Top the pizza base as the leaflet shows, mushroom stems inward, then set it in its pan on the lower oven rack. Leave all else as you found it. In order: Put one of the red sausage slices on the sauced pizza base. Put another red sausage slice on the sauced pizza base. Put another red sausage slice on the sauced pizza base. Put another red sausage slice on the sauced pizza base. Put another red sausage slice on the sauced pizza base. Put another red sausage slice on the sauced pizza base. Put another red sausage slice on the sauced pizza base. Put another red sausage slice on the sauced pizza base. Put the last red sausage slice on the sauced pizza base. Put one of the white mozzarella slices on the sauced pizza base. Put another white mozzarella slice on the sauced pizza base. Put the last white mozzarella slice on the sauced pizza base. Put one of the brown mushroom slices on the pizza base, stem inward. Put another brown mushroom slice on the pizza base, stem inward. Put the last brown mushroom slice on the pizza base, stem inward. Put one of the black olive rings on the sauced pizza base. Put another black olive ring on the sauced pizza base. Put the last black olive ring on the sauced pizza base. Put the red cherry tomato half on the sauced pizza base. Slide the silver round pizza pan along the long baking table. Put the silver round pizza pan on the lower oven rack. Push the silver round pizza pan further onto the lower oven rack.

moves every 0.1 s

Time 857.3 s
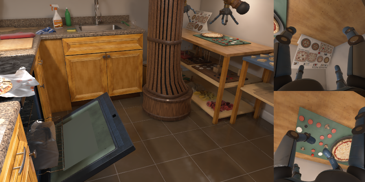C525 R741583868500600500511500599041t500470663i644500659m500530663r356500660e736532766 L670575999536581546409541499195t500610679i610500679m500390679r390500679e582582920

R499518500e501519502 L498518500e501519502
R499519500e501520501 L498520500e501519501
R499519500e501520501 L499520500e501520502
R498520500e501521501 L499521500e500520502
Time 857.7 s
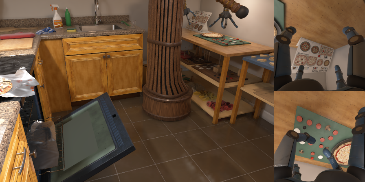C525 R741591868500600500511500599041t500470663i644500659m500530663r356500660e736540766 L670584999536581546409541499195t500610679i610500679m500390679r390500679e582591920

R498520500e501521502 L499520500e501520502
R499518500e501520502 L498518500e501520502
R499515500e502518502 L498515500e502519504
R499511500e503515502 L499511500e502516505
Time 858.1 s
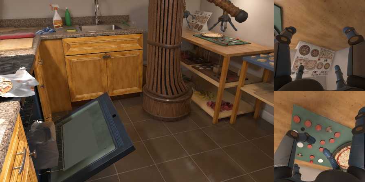C525 R741600868500600500511500599041t500470663i644500659m500530663r356500660e737549766 L670593999536581546409541499195t500610679i610500679m500390679r390500679e583600920

R499506500e502509502 L499506500e502509504
hold
hold
hold
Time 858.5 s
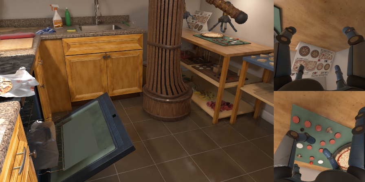C525 R742601868500600500511500599041t500470663i644500659m500530663r356500660e737551766 L670594999536581546409542499195t500610679i610500679m500390679r390500679e583602921

hold
R497506512500499500500t500499500m500501500e511488510
R496513525t500498500m500502500e517485521
R496518534500499500500t500498500m500502500e513497532
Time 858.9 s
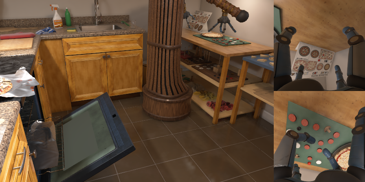C525 R741604873500600500510500600043t500469663i644500659m500531663r356500660e741548770 L670594999536581546409541499195t500610679i610500679m500390679r390500679e583602921

R496522539500498500500
R496524536
R496524530501499499500i503500497
R497522521
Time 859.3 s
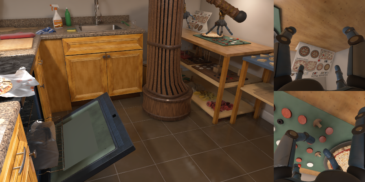C525 R740615888499600499508501600045t500468663i644500659m500532663r356500660e743551785 L670594999536581546409541499195t500610679i610500679m500390679r390500679e583603921

R498519512501499499500
R498512505
R498505501
R499501500
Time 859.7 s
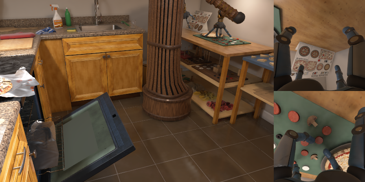C525 R740621892500600499507501600045t500468663i644500660m500532663r356500660e742554788 L670594999536581546409541499195t500610679i610500679m500390679r390500679e583603921

R499500500501500500500
hold
hold
hold
R499501500
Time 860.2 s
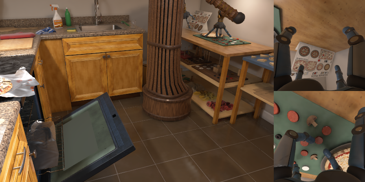C525 R740621892500600500507500600045t500468663i644500660m500532663r356500660e742554788 L670594999536581546409541499195t500610679i610500679m500390679r390500679e583603921

R499504500
R499505500
R500505500
R500505500
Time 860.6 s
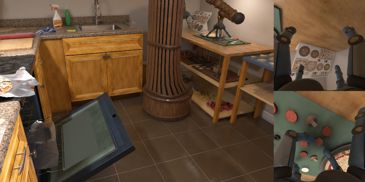C525 R740623892500600500507500600045t500468663i644500660m500532663r356500660e741555788 L670594999536581546409541499195t500610679i610500679m500390679r390500679e583603921

R499505500
R499505501
R500505501
R499504500
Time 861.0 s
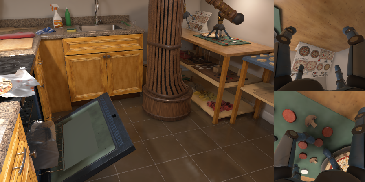C525 R740626892500600500507500600045t500468663i644500660m500532663r356500660e741556788 L670594999536581546409541499195t500610679i610500679m500390679r390500679e583603921

R499504500
R499505500e501499502
R499499500e500500502
Rm500502501
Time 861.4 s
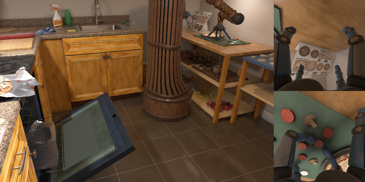C525 R740627892500600501507499600044t500468663i644500660m500531662r356500660e740556788 L670594999536581546409542499195t500610679i610500679m500390679r390500679e583602921

Rm500502501
hold
hold
hold
R499499500500498500500t500499500i502500498m500501501r498500498
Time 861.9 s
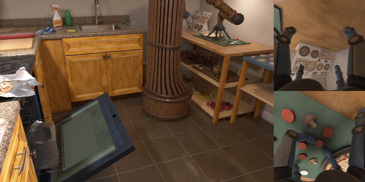C525 R740627893500600500507500600045t500468663i644500660m500532662r356500660e740557788 L670594999536581546409541499195t500610679i610500679m500390679r390500679e583602921

R499496499499492500500m500499500
R498493498499485499500t500502499i501500499m500495498r499500499
R498493498500482499500t500506497i498500502m500491495r503500502
R498495498500481500500t500507496i494500505m500489494r507500505
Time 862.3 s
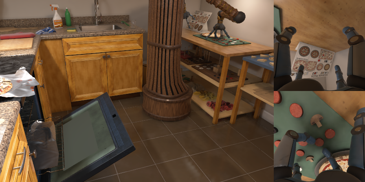C525 R740625892501600500484500599036t500471661i641500662m500526660r361500664e743553788 L670594999536581546409541499195t500610679i610500679m500390679r390500679e583602921

R498497498500481500500t500497501i505500496m500502502r495500496
R499499499500483500500t500497502i505500496m500506504r494500495
R499499499500490500500i505500496
Rt500500501i504500497r495500496
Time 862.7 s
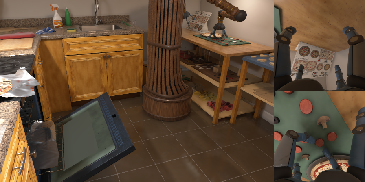C525 R740625891501600500464500593041t500469662i644500659m500530662r360500663e745549787 L670594999536581546409541499195t500610679i610500679m500390679r390500679e583602921

R499499500
R499499500500500500500r495500496
Rr495500496
hold
R498499499
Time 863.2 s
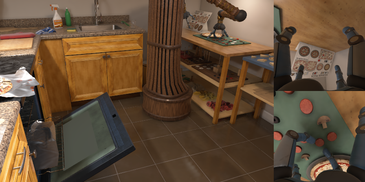C525 R740625891501600500464500593042t500469663i646500658m500530662r355500659e745549787 L670594999536581546409541499195t500610679i610500679m500390679r390500679e583602921

R497500499
R497502499r498500498
R498504499
R499504500
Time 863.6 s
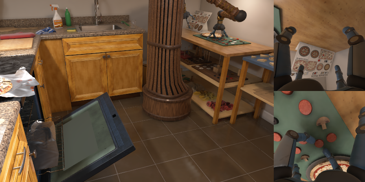C525 R739626891500600500464500593042t500469663i646500658m500530662r356500659e744550787 L670594999536581546409541499195t500610679i610500679m500390679r390500679e583602921

R500503500
R499502500
R499502500
R499502500
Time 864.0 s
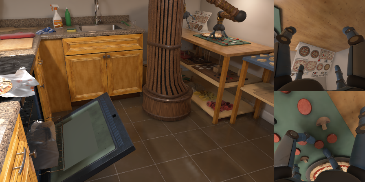C525 R739627891500600500464500593042t500469663i646500658m500530662r356500659e744550787 L670594999536581546409541499195t500610679i610500679m500390679r390500679e583602921

R499502499
R499502499
R499502500
R499503500
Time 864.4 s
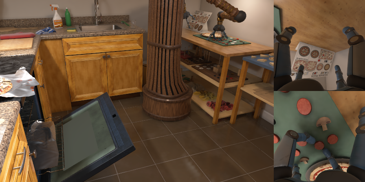C525 R739628891501600500464500593042t500469663i646500658m500530662r356500659e744551787 L670594999536581546409541499195t500610679i610500679m500390679r390500679e583602921

R499499500
Rm500501501
hold
hold
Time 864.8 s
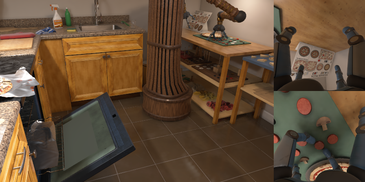C525 R739628891501600500464500593042t500469663i646500658m500530663r356500659e744551787 L670594999536581546409541499195t500610679i610500679m500390679r390500679e583602921

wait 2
Rt500504500m500497500r498500498
R499498499500500501500t500505500m500495500
Rt500505500
Rt500505500m500495500
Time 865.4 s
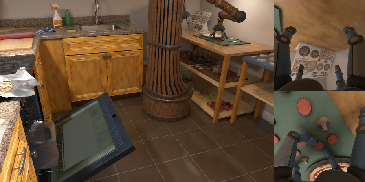C525 R739628891499600500464500593033t500474663i646500658m500527663r357500660e744551787 L670594999536581546409541499195t500610679i610500679m500390679r390500679e583602921

Rt500504500m500495500
Rt500502500m500495500
Rt500500499i498500502m500498498r498500498
Ri495500504r500500499
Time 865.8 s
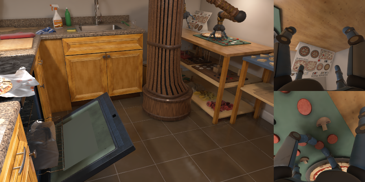C525 R739628891500600500464500593029t500475663i645500658m500524663r358500661e744551787 L670594999536581546409541499195t500610679i610500679m500390679r390500679e583602921

Ri494500505r501500500
Rt500502499i494500505m500499499
R498498500r498500498
R498493500
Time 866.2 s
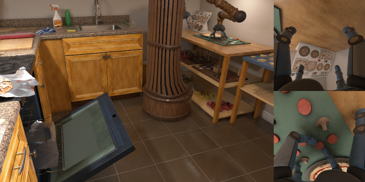C525 R739627891500600500464500593029t500476663i639500664m500524662r363500665e744551787 L670594999536581546409541499195t500610679i610500679m500390679r390500679e583602921

R499485501i498500501m500498500
R497472508
R492464517
R487466528
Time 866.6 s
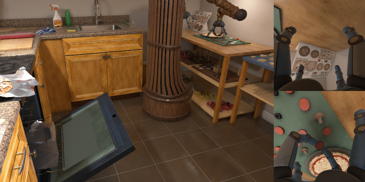C525 R737615896500600500464500593029t500476663i637500665m500524663r363500666e746547791 L670594999536581546409541499195t500610679i610500679m500390679r390500679e583602921

R484474538e509489544
R482484545e505492550
R481492547e500496551
R481501546e496499550
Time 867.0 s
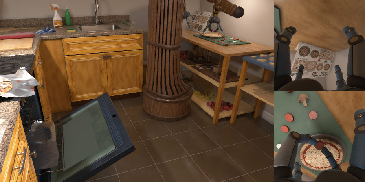C525 R730609916499600499464501593029t500476663i637500664m500524663r363500666e749544811 L670594999536581546409541499195t500610679i610500679m500390679r390500679e583602921

R482508544
R485516537
R489521527
R493523515
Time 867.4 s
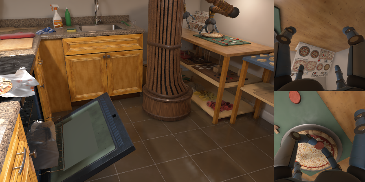C525 R725617931499600499464501593029t500476663i637500664m500524663r363500666e745546828 L670594999536581546409541499195t500610679i610500679m500390679r390500679e583602921

R496521507
R499515501
R500509499t500501500r496500497
R500505499m500499500r499500499
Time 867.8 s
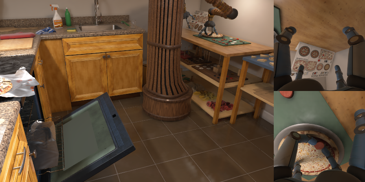C525 R724623932499600500464500593029t500476663i637500664m500524663r363500665e743549830 L670594999536581546409542499195t500610679i610500679m500390679r390500679e583602921

R499502499t500499500m500501500r499500500
Rm500502500r501500501
Rt500498500m500502500
R500500499t500497500m500503500
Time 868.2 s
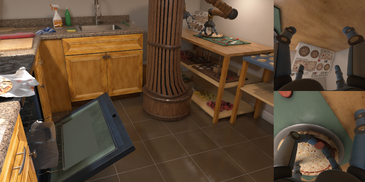C525 R724624932500600500464500593033t500474663i637500664m500526663r363500665e743550830 L670594999536581546409542499195t500610679i610500679m500390679r390500679e583602921

hold
Rr502500501
Rr502500502
hold
Rr502500502
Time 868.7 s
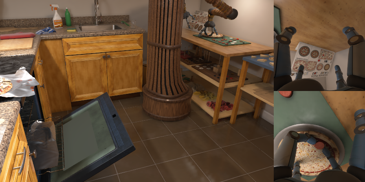C525 R724624932500600500464500593037t500472663i637500664m500528663r363500665e743550830 L670594999536581546409542499195t500610679i610500679m500390679r390500679e583602921

Rr501500501
R500499499r503500502
Rr501500501
Rr501500500
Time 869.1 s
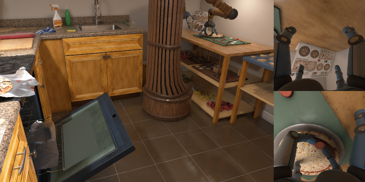C525 R724624932500600500464500593037t500472663i637500664m500528663r364500666e743550829 L670594999536581546409542499195t500610679i610500679m500390679r390500679e583602921

Rr499500499
Rr498500498
R499496499r495500496e502495502
R500488499r501500500
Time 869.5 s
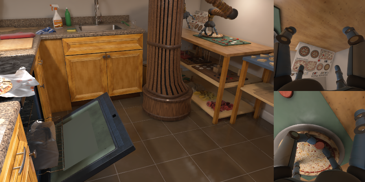C525 R724623932500600500464500593037t500472663i637500664m500528663r362500664e743549830 L670594999536581546409542499195t500610679i610500679m500390679r390500679e583602921

R504478492500502500500t500497500i503500498m500503500r498500499
R510471479500507500500i506500496r497500498
R518473467500511500500i507500495r494500495
R523483458500512500500i505500496r495500496e508499459
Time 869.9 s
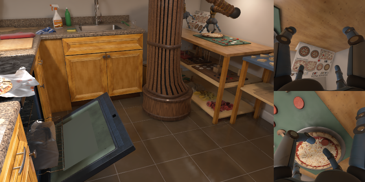C525 R729612924500600500473500596042t500469663i643500660m500531664r359500662e746546821 L670594999536581546409542499195t500610679i610500679m500390679r390500679e583602921

R525493453500513500500m500500499r495500496e505502454
R526498452499514501500i501500499e501504453
R526502452499513501500e497506454
R525505452499513500500i502500498e494507454
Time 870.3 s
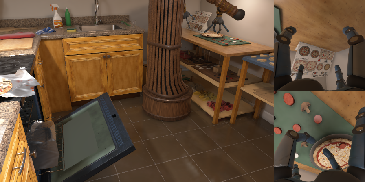C525 R740611903500600501493499600042t500469663i644500659m500531663r355500658e746548799 L670594999536581546409542499195t500610679i610500679m500390679r390500679e583602921

R523508455499513500500e492507458
R521510460499512500500e491506464
R517512468499510500500e492505473
R511513478499507500500i503500497
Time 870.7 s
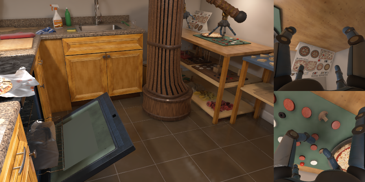C525 R750616885500600501511499599042t500469663i644500660m500531663r354500658e742551781 L670594999536581546409542499195t500610679i610500679m500390679r390500679e583602921

R506511488499504500500
R501507496
R499503499
R499500500500500499500
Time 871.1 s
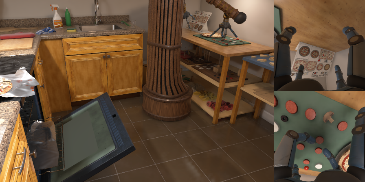C525 R751620882499600500515500599042t500469663i644500660m500531663r354500658e740553778 L670594999536581546409541499195t500610679i610500679m500390679r390500679e583602921

hold
hold
hold
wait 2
R498499501
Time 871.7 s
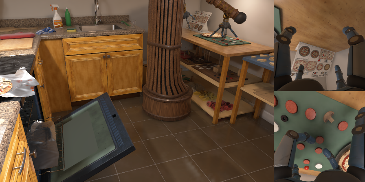C525 R751620882500600500515500599042t500469663i644500660m500531663r354500658e740553778 L670594999536581546409541499195t500610679i610500679m500390679r390500679e583602921

hold
hold
hold
R498507500
R498515500
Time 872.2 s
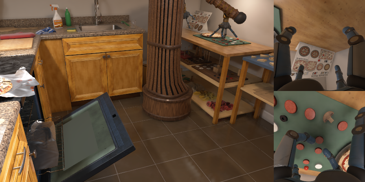C525 R751621882500600500515500599042t500469663i644500660m500531663r354500658e740554778 L670594999536581546409541499195t500610679i610500679m500390679r390500679e583602921

R498516500
R498513499t500503500i502500498m500498500
R499509499t500505500m500495500
R499505500t500505500
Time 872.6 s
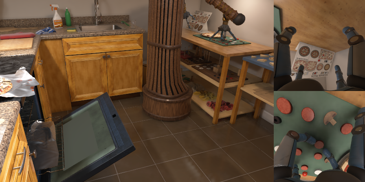C525 R751627882500600500515500599038t500472663i643500660m500529663r354500658e738556778 L670594999536581546409541499195t500610679i610500679m500390679r390500679e583602921

Rt500505500m500495500
Rt500505500m500495500
Rt500505500m500495500
Rt500500499i502500498m500498499r501500501
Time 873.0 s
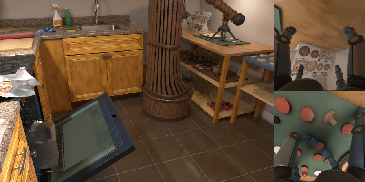C525 R751628882500600500515500599028t500477664i643500661m500525664r354500658e738556779 L670594999536581546409541499195t500610679i610500679m500390679r390500679e583602921

Ri501500499m500499498r503500503
Rt500500498i499500500r504500503
Rt500503499m500497499
Ri501500499r502500502
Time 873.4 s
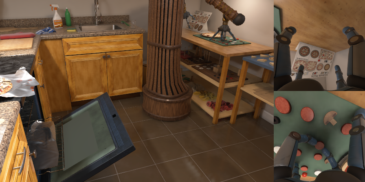C525 R751628882500600500515500599029t500476663i638500665m500525663r359500661e738557779 L670594999536581546409541499195t500610679i610500679m500390679r390500679e583602921

R499498500m500497499r504500503
R500492500r505500504
R500485501i503500497r503500502
R501474509r502500501
